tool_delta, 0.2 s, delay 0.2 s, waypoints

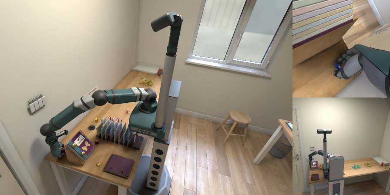R -498 938 710, 1 79 62, 6 62 -79, 33, tips 15 23 125, 21 71 125, 4 71 125. Base. Camera 967, 5 53 84, 100 -9 0

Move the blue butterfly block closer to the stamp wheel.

R500499500500500500485t500509500i500491500m500491500 B500500500
